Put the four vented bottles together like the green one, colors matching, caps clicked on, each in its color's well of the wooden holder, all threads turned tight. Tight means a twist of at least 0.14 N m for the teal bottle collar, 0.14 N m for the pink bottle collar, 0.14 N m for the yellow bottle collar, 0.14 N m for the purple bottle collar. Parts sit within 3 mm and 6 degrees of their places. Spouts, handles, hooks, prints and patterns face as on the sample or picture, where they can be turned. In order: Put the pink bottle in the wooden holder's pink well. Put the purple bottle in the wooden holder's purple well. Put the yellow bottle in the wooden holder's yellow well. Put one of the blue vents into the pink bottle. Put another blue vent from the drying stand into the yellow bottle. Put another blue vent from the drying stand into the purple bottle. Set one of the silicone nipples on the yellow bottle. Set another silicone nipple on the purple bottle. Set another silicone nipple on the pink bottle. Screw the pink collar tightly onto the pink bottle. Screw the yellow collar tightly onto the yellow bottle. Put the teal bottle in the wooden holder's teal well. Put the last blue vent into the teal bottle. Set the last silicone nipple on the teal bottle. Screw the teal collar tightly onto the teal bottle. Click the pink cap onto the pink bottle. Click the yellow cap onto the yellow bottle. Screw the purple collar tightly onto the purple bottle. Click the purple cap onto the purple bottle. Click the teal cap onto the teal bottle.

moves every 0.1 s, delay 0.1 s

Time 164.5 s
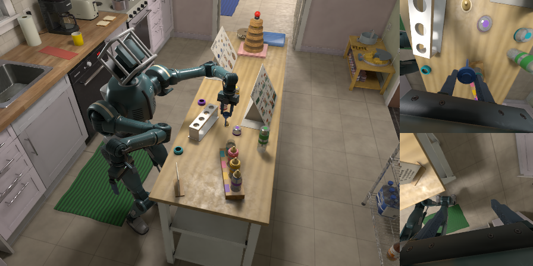C542 R419768464500600500457500410110e456745521 L540772580493599487591501458040e520742657

L516496451
L515498456
L511500467
L508501479
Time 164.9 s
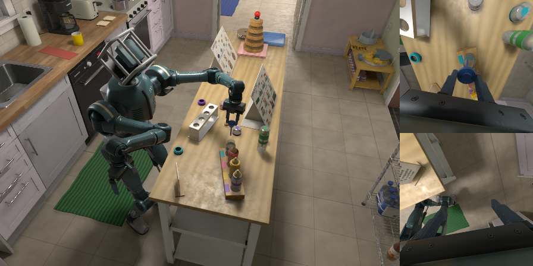C542 R419768464500600500457500410110e456745521 L545771564493599488591501458040e523740637

L504501490
hold
hold
hold
L497508493
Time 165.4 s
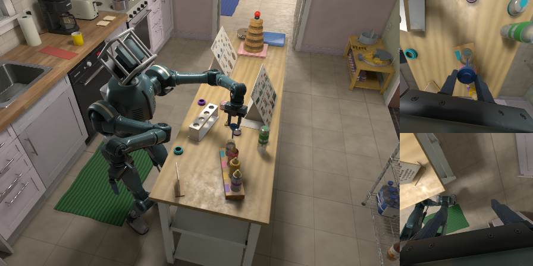C542 R419768464500600500457500410110e456745521 L546771561494599487591500458040e523740635

L494518486
L495533488
L498542496
L500541500
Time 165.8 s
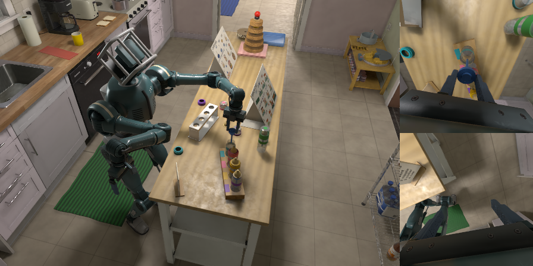C542 R419768464500600500457500410110e456745521 L544781557494599487591500458040e523745633

L500533501
L500522500
L500514500
L500507500
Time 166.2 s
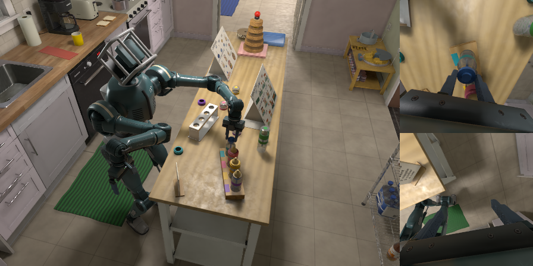C542 R419768464500600500457500410110e456745521 L544794557494599487591500458040e523750635

L500503500500500500510
L500501500
hold
hold
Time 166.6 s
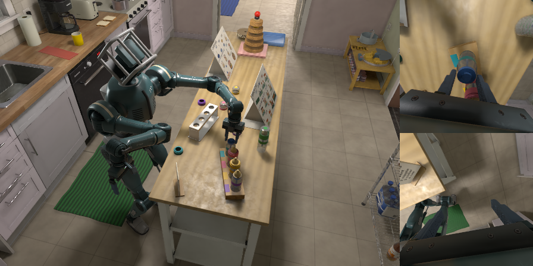C542 R419768464500600500457500410110e456745521 L544795557494599487591500458050e523751635

hold
hold
L500488502
L500478507
L500478523501500499500
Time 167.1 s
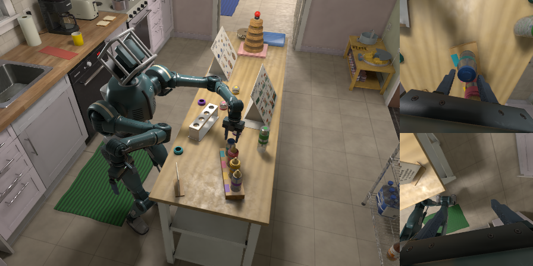C542 R419768464500600500457500410110e456745521 L544791559494599487591500458050e523749636

L500488540502500499497
L500502548503500499500
L500516548503500500500
L500523547503500500500
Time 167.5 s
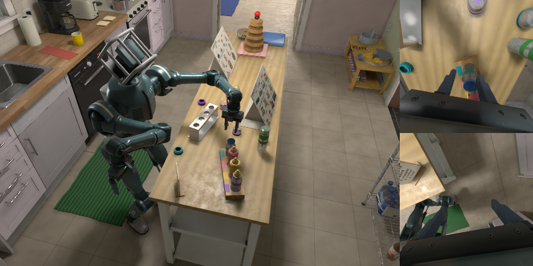C542 R419768464500600500457500410110e456745521 L544791577495599490591500458047e521748652

L500523546503500499500
L499523547503500499500
L500522547503500499500
L500522548503500499500
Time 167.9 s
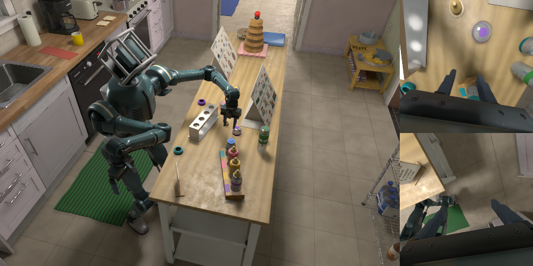C542 R419768464500600500457500410110e456745521 L544800597497600494591500458047e515750669

L500521547502500499500
L500521547502500499500
L500520547503500499500
L500519544503500499500
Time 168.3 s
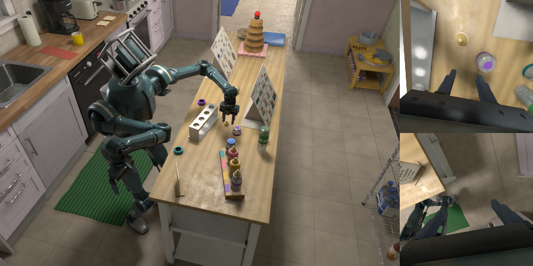C542 R419768464500600500457500410110e456745521 L545810620499600498591500458047e506749683

L500517539502500499500
L500512528502500499500
L500507518
L500504509
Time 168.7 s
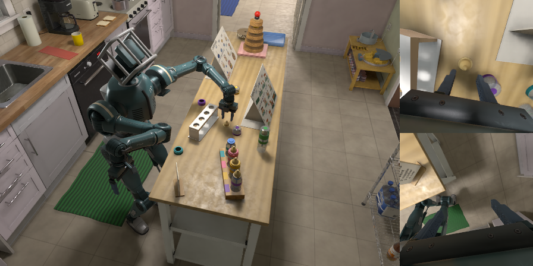C542 R419768464500600500457500410110e456745521 L545815630500600500591500458047e500747689

hold
L500500500
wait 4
L500499499
hold
